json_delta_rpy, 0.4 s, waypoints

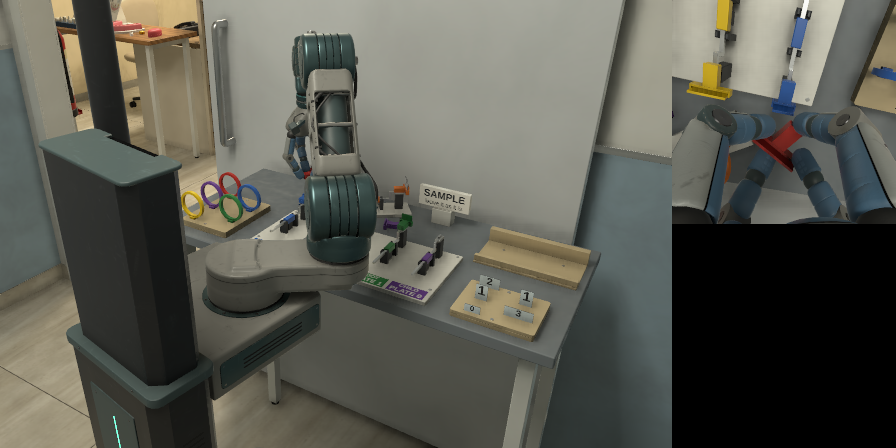R 466 222 128, 1 0 -100, 38 92 1, 29, tips 0 -24 157, 26 0 160, 0 24 157, -25 0 159. Base. Camera -541 -725 682, 68 58 -45, 65 -76 1

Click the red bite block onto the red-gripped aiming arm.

{"arm": {"position": {"x": 0.6, "y": -159.0, "z": -3.2}, "rotation": {"roll": -0.4, "pitch": 0.7, "yaw": 28.0}, "thumb": {"thumb_x": 0.0, "thumb_y": 0.1, "thumb_z": 0.0}, "index": {"index_x": -4.7, "index_y": 0.0, "index_z": -1.7}, "middle": {"middle_x": 0.0, "middle_y": -0.4, "middle_z": 0.6}, "ring": {"ring_x": 5.8, "ring_y": 0.0, "ring_z": -1.9}}, "base": {"forward": 0.1, "left": 0.0, "turn_left": 0.0}}
